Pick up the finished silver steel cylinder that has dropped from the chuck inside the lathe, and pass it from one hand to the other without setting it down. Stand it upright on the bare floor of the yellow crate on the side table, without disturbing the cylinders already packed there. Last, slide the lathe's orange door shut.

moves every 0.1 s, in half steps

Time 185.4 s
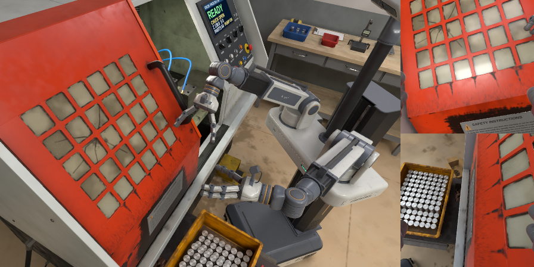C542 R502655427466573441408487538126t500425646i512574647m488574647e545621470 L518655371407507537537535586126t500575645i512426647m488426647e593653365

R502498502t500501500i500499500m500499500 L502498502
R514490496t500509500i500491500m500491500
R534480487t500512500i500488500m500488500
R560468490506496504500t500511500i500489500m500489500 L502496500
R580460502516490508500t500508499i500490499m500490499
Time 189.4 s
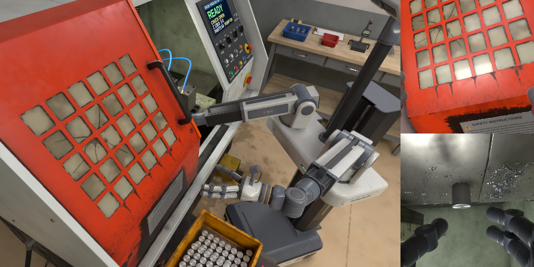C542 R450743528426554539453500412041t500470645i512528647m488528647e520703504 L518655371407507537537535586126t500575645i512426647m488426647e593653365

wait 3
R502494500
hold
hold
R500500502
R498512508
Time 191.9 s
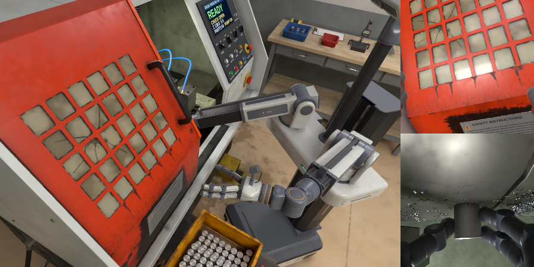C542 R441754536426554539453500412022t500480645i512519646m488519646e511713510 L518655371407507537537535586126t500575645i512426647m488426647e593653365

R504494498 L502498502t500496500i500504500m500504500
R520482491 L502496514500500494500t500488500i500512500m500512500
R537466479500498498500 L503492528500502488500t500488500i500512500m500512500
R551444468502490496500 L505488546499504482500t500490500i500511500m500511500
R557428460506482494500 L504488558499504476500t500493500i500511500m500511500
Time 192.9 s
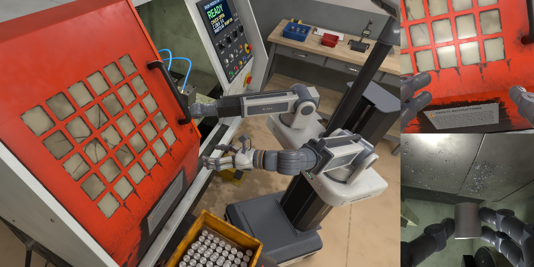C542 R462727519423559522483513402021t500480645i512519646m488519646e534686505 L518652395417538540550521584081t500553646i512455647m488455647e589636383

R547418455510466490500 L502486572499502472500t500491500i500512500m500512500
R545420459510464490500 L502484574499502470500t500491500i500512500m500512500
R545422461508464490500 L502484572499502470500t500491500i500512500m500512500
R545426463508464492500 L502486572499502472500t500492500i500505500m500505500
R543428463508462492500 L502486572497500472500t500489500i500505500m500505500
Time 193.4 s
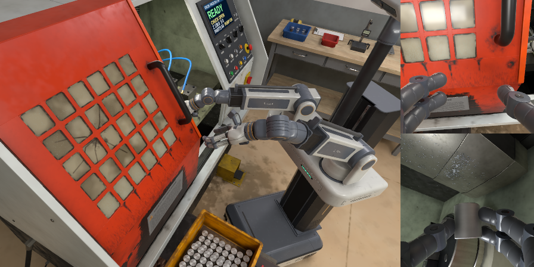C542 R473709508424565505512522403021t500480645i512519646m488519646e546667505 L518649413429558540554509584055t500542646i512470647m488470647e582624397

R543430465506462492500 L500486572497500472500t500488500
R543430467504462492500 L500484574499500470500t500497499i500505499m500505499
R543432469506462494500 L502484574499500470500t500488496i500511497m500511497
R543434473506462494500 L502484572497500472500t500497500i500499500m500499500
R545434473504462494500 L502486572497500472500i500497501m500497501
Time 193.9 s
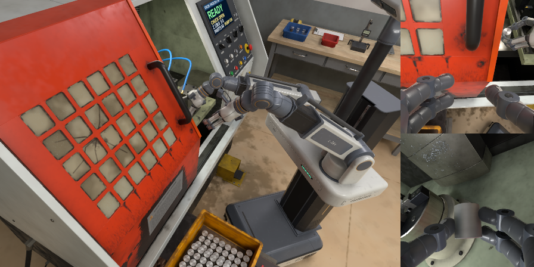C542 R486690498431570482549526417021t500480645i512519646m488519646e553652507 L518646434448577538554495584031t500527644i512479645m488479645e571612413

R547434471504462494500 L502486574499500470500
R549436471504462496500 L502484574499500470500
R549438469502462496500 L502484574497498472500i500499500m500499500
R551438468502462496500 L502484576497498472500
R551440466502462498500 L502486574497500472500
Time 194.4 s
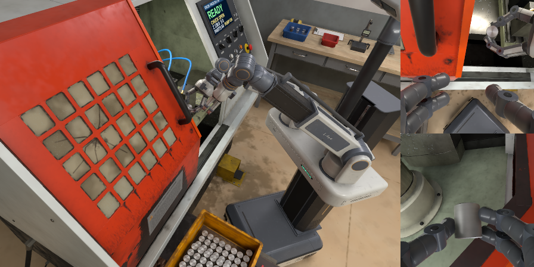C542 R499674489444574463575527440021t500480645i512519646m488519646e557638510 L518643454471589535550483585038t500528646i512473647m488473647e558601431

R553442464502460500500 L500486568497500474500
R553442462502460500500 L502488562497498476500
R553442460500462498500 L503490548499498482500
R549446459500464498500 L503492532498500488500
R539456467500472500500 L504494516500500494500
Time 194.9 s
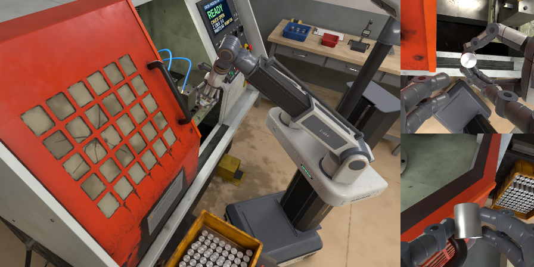C542 R513660479460575447591527469021t500480645i512519646m488519646e560626509 L518641468488594532545476586038t500528646i512473647m488473647e547596445

R529468477500480500500 L504496506500500498500
R516482488500488500500
hold
hold
hold
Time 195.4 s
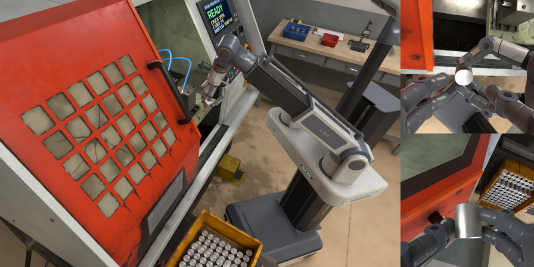C542 R517656476465575443594528478021t500480645i512519646m488519646e561623508 L519641469489594532544476586038t500528646i512473647m488473647e547596446

L502498498
hold
hold
L504496498
hold
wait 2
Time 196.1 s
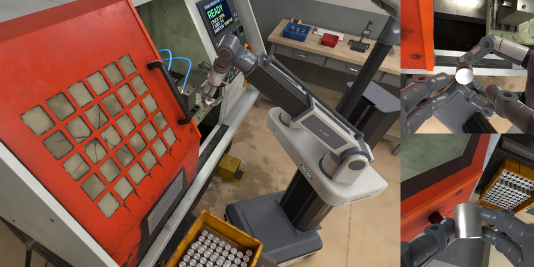C542 R517656476465575443594527478021t500480645i512519646m488519646e560623508 L519641469489594532544476586038t500528646i512473647m488473647e547596445

L502518504498502500500
L500540508498504502500
L498550510498504502500
L498550510498502502500
L498542512498502502500
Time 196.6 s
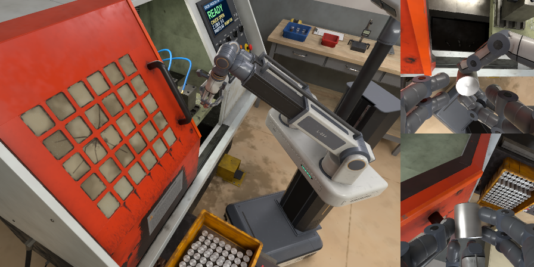C542 R517656476465575443594527478021t500480645i512519646m488519646e560623508 L518651471489594531547478586038t500528646i512473647m488473647e547604448

L500530510
L502516506
hold
hold
Lt500495500i500505500m500505500
Lt500494500
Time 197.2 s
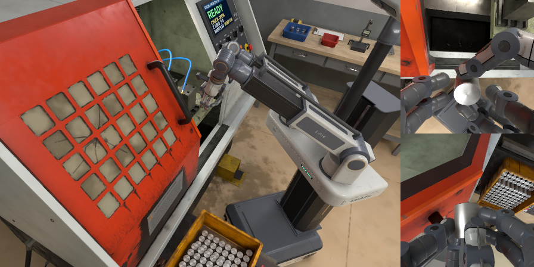C542 R517656476465575443594527478021t500480645i512519646m488519646e560623508 L518655472488595531547478585037t500528646i512474647m488474647e547608449

Lt500494500i500506500m500506500
Lt500494500i500506500m500506500
Lt500494500i500506500m500506500
Lt500499500i500506500m500506500
Li500501500m500506500
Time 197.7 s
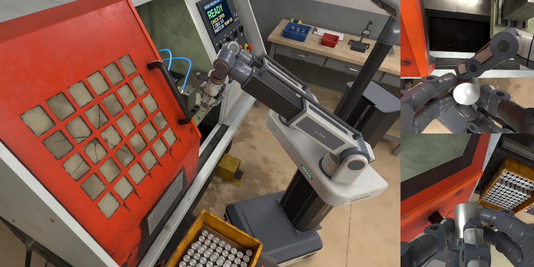C542 R517656476465575443594527478021t500480645i512519646m488519646e560623508 L518655472488595531547478585023t500522646i512481647m488482647e547608449

Lt500493497i500504498m500504498
R502496498 Lt500483494i500510496m500508496
Lt500477490i500514494m500513494
Lt500482493i500511496m500511496
Li500512496
Li500513496m500512496
hold
Lt500483493i500513495m500513495
Lt500482493i500514495
hold
R502498500t500515494i500488496m500488496 Lm500514495
Rt500505499i500496499m500496499 Lt500481492i500515495
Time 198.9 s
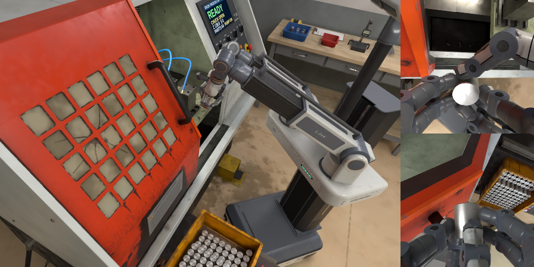C542 R517656476465575443594527478022t500480645i512519646m488519646e560623508 L518655472488595531547478585020t500519645i512482646m488483646e547608449

Rt500499500i500501500m500501500
Rt500498500i500502500m500502500 Lt500480491i500515494m500515494
Rt500497500i500503500m500503500
Rt500496500i500504500m500504500 Li500516494
Rt500495500i500505500m500505500 Lt500479491m500516494
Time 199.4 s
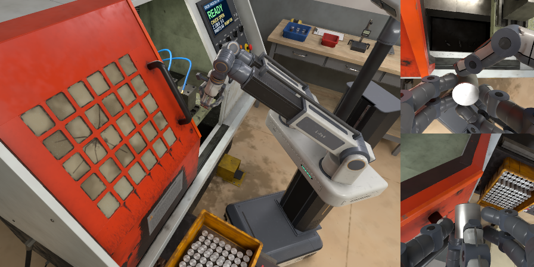C542 R517656476465575443594527478030t500476645i512524646m488524647e560623508 L518655472488595531547478585019t500519645i512482647m488483646e547608449

Li500517494
Ri500502500m500502500
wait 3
R504496502 L502494498
R508492516 L502486488
R511488528 L505478476500498500500
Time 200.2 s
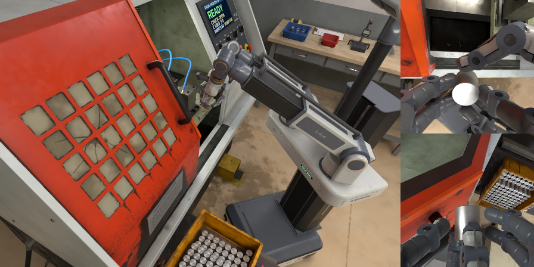C542 R517656477465575443594527478036t500473645i512526646m488526647e561623509 L518654471488595531547478585019t500519645i512482647m488483646e547607448

R513488530 L509482462500494498500
R511492524 L512494450498488496500
R512504508498498496500 L512518442498482494500
R512520490494494490500 L514540442498476494500
R515534478490492486500 L514552442498474494500
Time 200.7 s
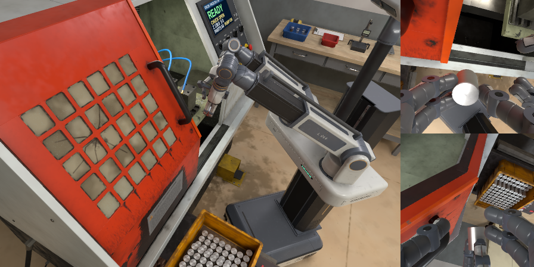C542 R520656482467575442594525479036t500473645i512526646m488526647e561624513 L520656460488595529537477590019t500519645i512482647m488483646e550610439

R521542473489488482500 L514554444498474492500
R527550467485486478500 L514552444498474492500
R529556459483484475500 L514552442496474492500
R536560451483482473500 L514550444496474492500
R538558443483480473500 L514552444498474494500
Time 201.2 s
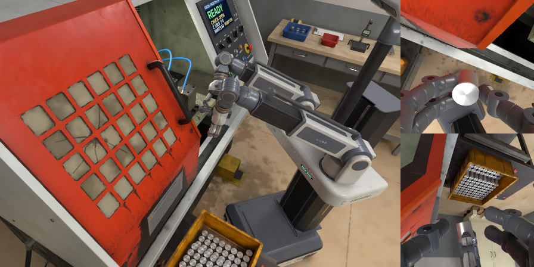C542 R527671471492569429600502491036t500473645i512526646m488526647e556637511 L523672444489597524510478597019t500519645i512482647m488483646e553622429

R542558439483480473500 L516552444498474494500
R544558437483482473500 L516552444498474492500
R546560435483482473500 L514550444496474492500
R548564435487482472500 L514552444496476492500
R550568438491486472500 L514552444496476492500
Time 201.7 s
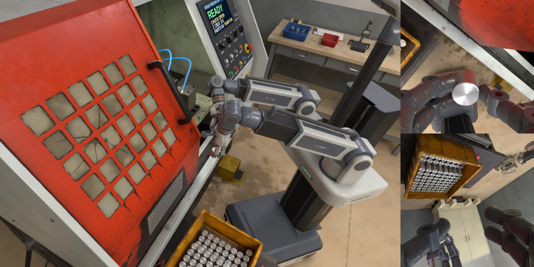C542 R539688454521556420597477509036t500473645i512526646m488526647e552656502 L527687429491598519486480597019t500519645i512482647m488483646e557634419

R550572439497490474500 L514550444498474494500
R548574441507492476500 L514550446498474494500i500518493
R544576441517494479500 L516552446498474492500
R542576441526496485500 L514552444496474492500
R540574441532498489500 L514552444496474492500
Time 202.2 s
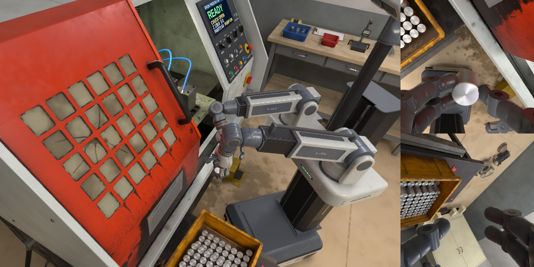C542 R552708437538556427589456512036t500473645i512526646m488526647e553672487 L530702414493599516462483591019t500519645i512482647m488483646e559646408

R538574445536502495500 L514550444496474494500
R536574447536502499500 L514552446496474494500
R535580455534504501500 L516552444498474492500
R535588463530504501500 L514552444498474492500
R537594477522506499500 L514550446496474492500
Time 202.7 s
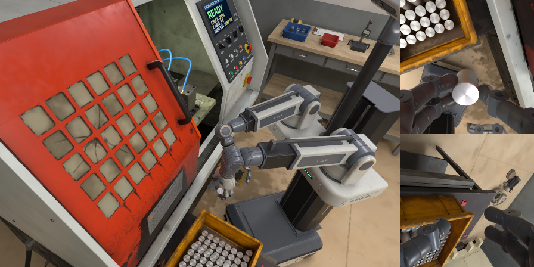C542 R561731425539575446587452496036t500473645i512526646m488526647e560681468 L534717399497599513440488579019t500519645i512482647m488483646e560658398

R538596487516506496500 L514550446496474492500
R540596497512506494500 L514552446496474494500
R542596501510506492500 L514552444498474494500
R540592505510506492500 L514550446498474494500
R538584505510506494500 L514550446496476492500
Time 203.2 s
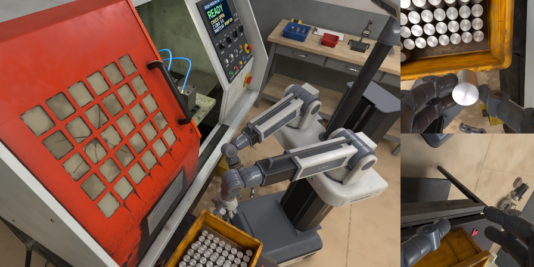C542 R571757423541578453584447486036t500473645i512526646m488526647e567700464 L537732385501599511422494562019t500519645i512482647m488483646e560669387

R532570507508504496500 L514546450496478492500
R528558507506504498500 L511540456498480494500
R522544505506502500500 L509530468498484496500
R516530502506502500500 L509520478498488498500
R508514502 L504508490
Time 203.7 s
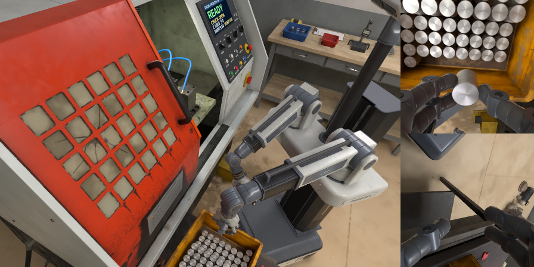C542 R578772424541580456582447480036t500473645i512526646m488526647e571711463 L540742374505599509413500549019t500519645i512482647m488483646e560678379

hold
L502496500
hold
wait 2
L500496504
L500494504
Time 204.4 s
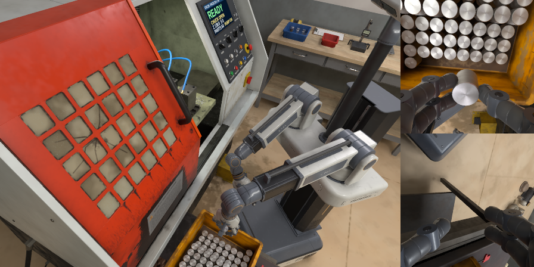C542 R578773425541580457582447479036t500473645i512526646m488526647e572711462 L540743374505599509412500548019t500519645i512482647m488483646e560678379

hold
hold
hold
L506516508t500480492i500518492m500517493
L510538514498498500500
L513560522
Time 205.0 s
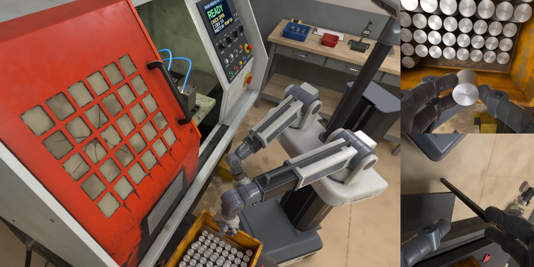C542 R578773425541580457582447479036t500473645i512526646m488526647e572711462 L541747375505600509412500548019t500519645i512483646m488483646e560682380

L515572526498500500500
L517580529498500498500
L515578526
L511570518498500500500
L508560510
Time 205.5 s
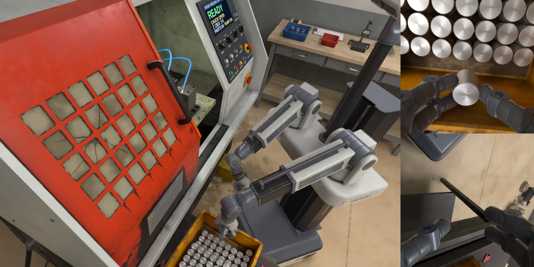C542 R578773425541580457582447479036t500473645i512526646m488526647e572711462 L544766382506600507412502547019t500519645i512483646m488483646e563698386

L504550506
L502542502
L502536502
L502530500
L502524502
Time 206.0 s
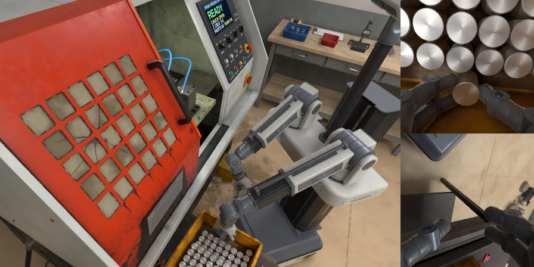C542 R578773425541580457582447479036t500473645i512526646m488526647e572711462 L545779382506600507412502548019t500519645i512483646m488483646e562709387

L500518502
L502508502
L502502500
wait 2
Lt500489496i500509497m500508497
Lt500499500i500501500m500501500
Lt500502500i500499500m500499500
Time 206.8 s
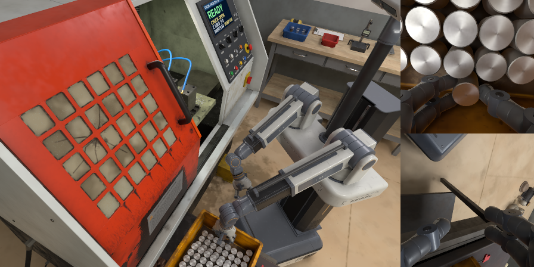C542 R578773425541580457582447479036t500473645i512526646m488526647e572711463 L544782382505600507412501548020t500520645i512482646m488483646e562710386

Lt500503500i500498500m500497500
L502502502t500503500i500497500m500497500
hold
Lm500498500
Lm500498500
L502488500m500497500
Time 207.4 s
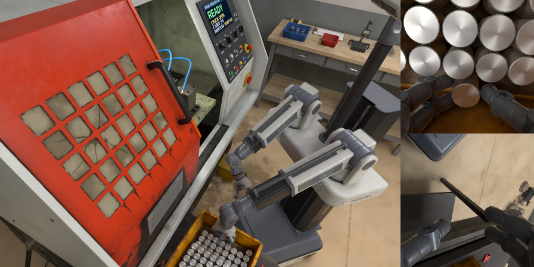C542 R578773425541580457582447479036t500473645i512526646m488526647e572711462 L544782383506600507412502548027t500523646i512478646m488480646e562711387

L502470500
L500450500
L498434496
L496420492
L492408486
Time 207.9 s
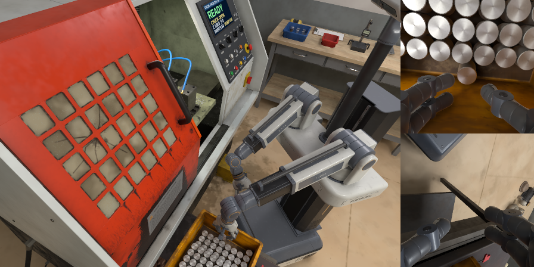C542 R578773425541580457582447479036t500473645i512526646m488526647e572711463 L544766381505600507412501548028t500523646i512478646m488478646e563700386

L490402484
L490402484i500499500
L492416486
L494436490
L496460494t500508500i500491500m500492501
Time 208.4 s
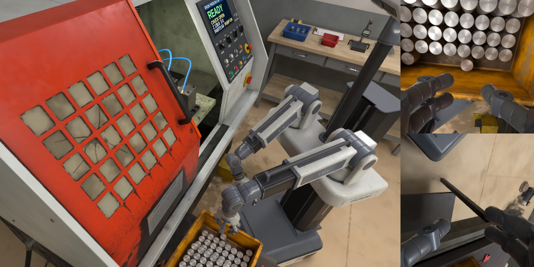C542 R578773425541580457582447479036t500473645i512526646m488526647e572711463 L542745377505600507412501548029t500524646i512477646m488477646e561681383

L498482498t500511500i500489500m500489501
L500494500
Li500495500m500495500
hold
hold
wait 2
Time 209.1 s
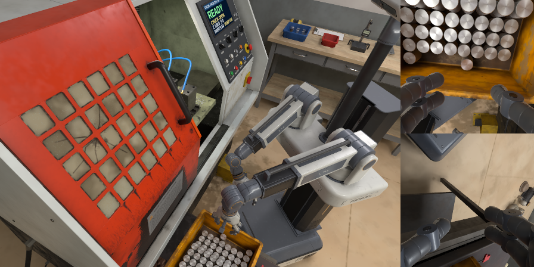C542 R578773425541580457582447479036t500473645i512526646m488526647e572711462 L541744377506600507412502548050t500534646i512467647m488467647e561680383

L494480510500506506500
L487458520500512512500
L481438531499520518500
L477426539499526522500
L477418543499530524500
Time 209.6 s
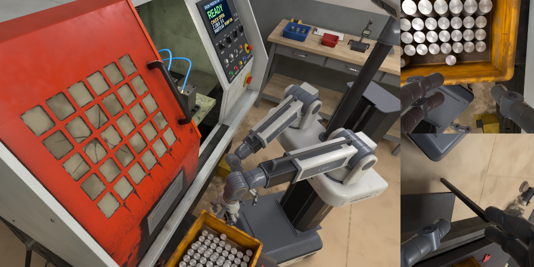C542 R578773425541580457582447479036t500473645i512526646m488526647e572711462 L536731384493600507422490561050t500534646i512467647m488467647e564670388

L477416545499530524500
L475416545501530524500
L473418543501530524500
L475418543501530524500
L475418543499528524500
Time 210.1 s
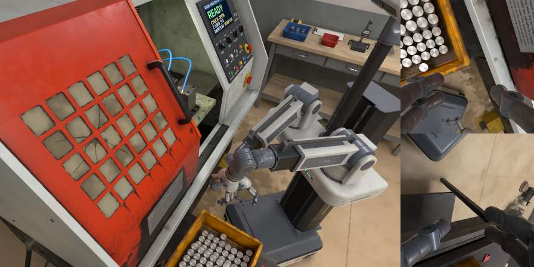C542 R578773425541580457582447479036t500473645i512526646m488526647e572711462 L529709396473596511445475580050t500534646i512467647m488467647e568655396

L475416543499528524500
L475416543501530524500
L475418543501530524500
L475418543501530526500
L475416545499530526500
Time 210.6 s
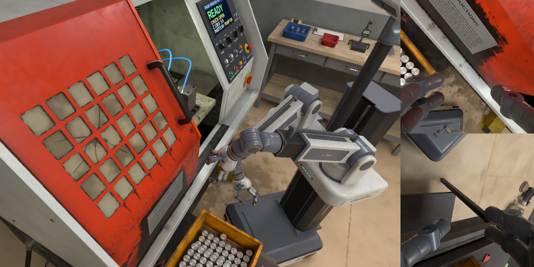C542 R578773425541580457582447479036t500473645i512526646m488526647e572711462 L521687407457588520476467591050t500534646i512467647m488467647e570641401

L475416543499530524500
L475418543499530524500
L475418543501528524500
L475416545501528526500
L473416545499530526500
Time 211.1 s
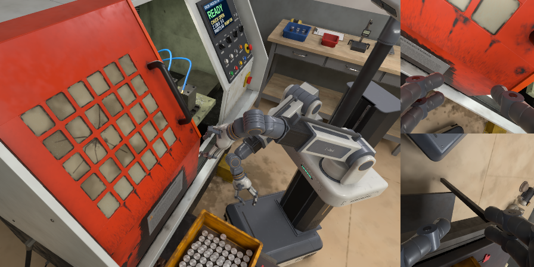C542 R578773425541580457582447479036t500473645i512526646m488526647e572711462 L513665419445577533508466594050t500534646i512467647m488467647e569628404

L473418543499530524500
L473418543499530524500
L473418545499530526500
L471420547501528526500
L466420549501528524500
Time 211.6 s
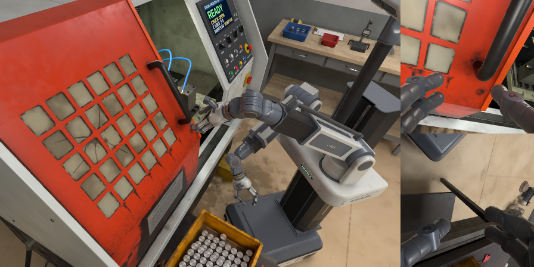C542 R578773425541580457582447479036t500473645i512526646m488526647e572711462 L505643432441565548540472587050t500534646i512467647m488467647e564616406

L464422549499528524500
L462426551499528526500
L462432549499526524500
L469446541499522518500
L477460529500516514500
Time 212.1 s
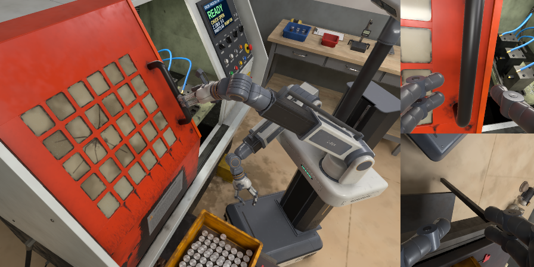C542 R578773425541580457582447479036t500473645i512526646m488526647e572711462 L495626444442554561564484575050t500534646i512467647m488467647e553605410

L490478516
hold
hold
L502498500
L500500502
L488510512
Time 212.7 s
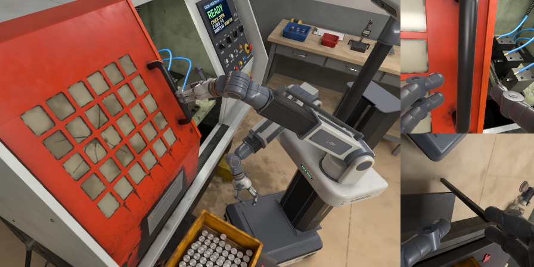C542 R578773425541580457582447479036t500473645i512526646m488526647e572711463 L494625445442553562565485574050t500534646i512467647m488467647e551604411

L475522523
L469528533
L469528535t500495500i500504500m500505500
L473524529i500505500
L479520523t500495500i500505500m500505500
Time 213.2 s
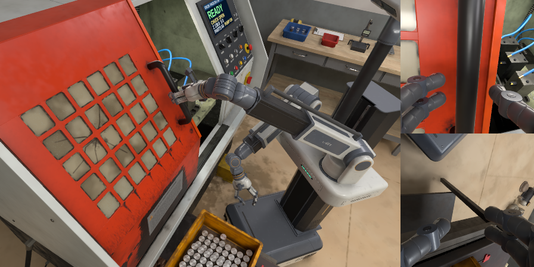C542 R578773425541580457582447479036t500473645i512526646m488526647e572711462 L487631452442553562565485574047t500532646i512469647m488469647e544610417

L490510514t500494500i500505500m500506500
Lt500494500i500505500m500506500
Lt500494500i500505500m500506500
Lt500494500i500505500m500506500
Lt500494500i500505500m500506500
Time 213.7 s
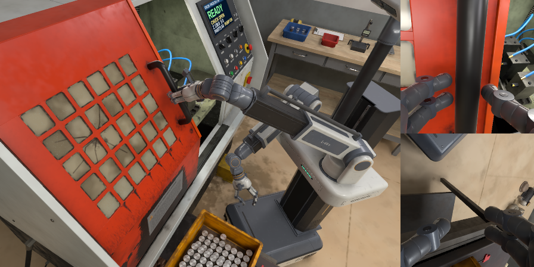C542 R578773425541580457582447479036t500473645i512526646m488526647e572711462 L484634454442553562565485574029t500523646i512477647m488478647e543611418

Lt500494500i500505500m500506500
Lt500499500i500505500m500501500
Lt500498499i500501500m500502499
Lt500487495i500508497m500510496
Lt500476490i500515494m500518493
L504498504t500470485i500522491m500524490
L512496516
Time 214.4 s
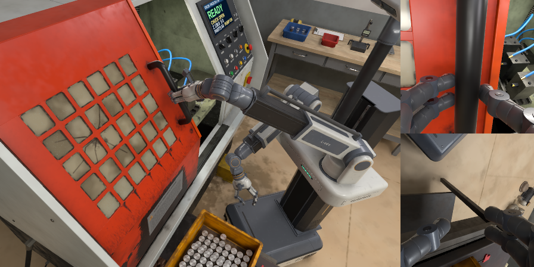C542 R578773425541580457582447479036t500473645i512526646m488526647e572711463 L485634455442553562565485574021t500519645i512481646m488481647e543611418

L521496533
L534496557t500474487i500523491m500525490
L546498581t500476487i500524491
L559498606
L564498620
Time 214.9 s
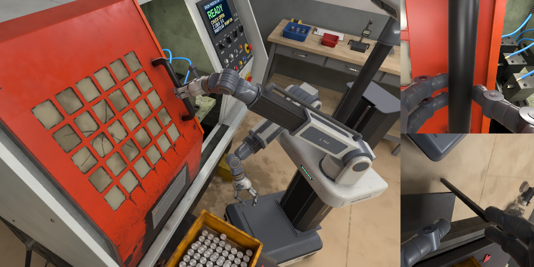C542 R578773424541580457582447479036t500473645i512526646m488526647e572711462 L490633465440553560563486576021t500512643i512474647m488474648e550611429

L566498626
R502498502 L566498622
L562500618
L562500616
R502496502 L562500616
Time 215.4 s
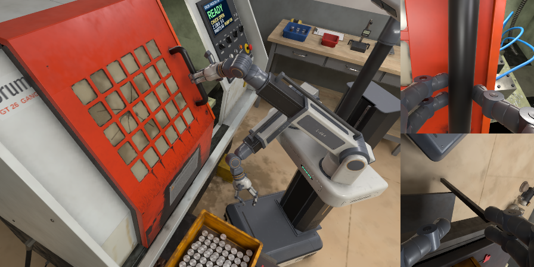C542 R578773424541580457582447479036t500473645i512526646m488526647e572711462 L503633490440553560564486576020t500512643i512474647m488475647e563612451

L562500618
L564500618
L564500618
L564500618
L564500618
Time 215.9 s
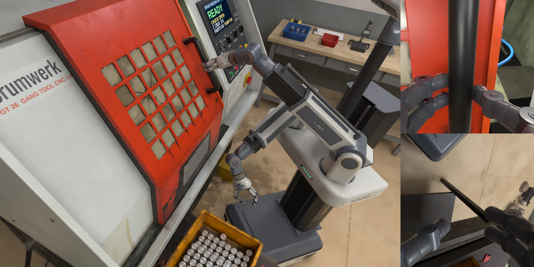C542 R578773424541580457582447479036t500473645i512526646m488526647e572711463 L518633518440553560564486576020t500512643i512474647m488475647e575612472

L564500618
L564500618
L561500612
L557500604
L549500590
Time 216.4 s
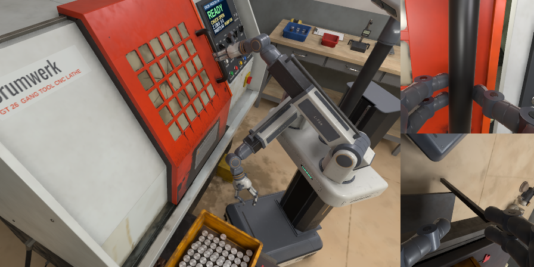C542 R578773425541580457582447479036t500473645i512526646m488526647e572711463 L532633544440553560564486576020t500512643i512475647m488475647e585612493

L542500573
L532500557
L527500545t500478488i500526491m500528490
L523500537502504500500
L521500535
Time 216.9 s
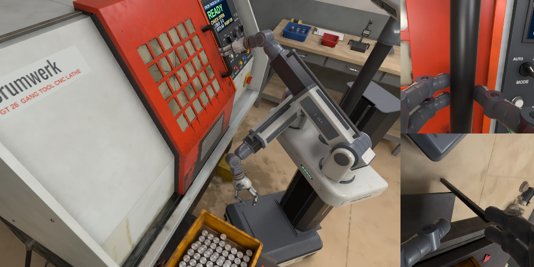C542 R578773425541580457582447479036t500473645i512526646m488526647e572711463 L538633556440553561564486575020t500513643i512476647m488476647e590612503

L521500535
L521500535
L517500529
hold
hold
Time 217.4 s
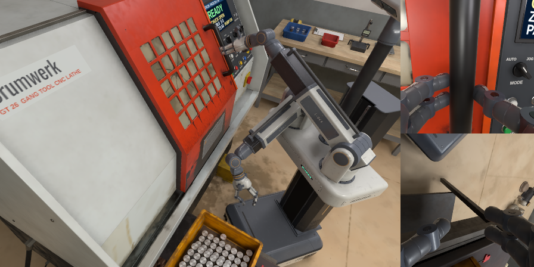C542 R578773424541580457582447479036t500473645i512526646m488526647e572711463 L540633560440553560564486575020t500513643i512476647m488476647e591612506

R502498502 L508500510t500488494i500513496m500515496
L504500506t500499500i500501500m500501500
L500500502t500501500i500499500m500499500
L496498498t500503500i500498500m500498500
R500498500 L496498496t500504500i500497500m500497500
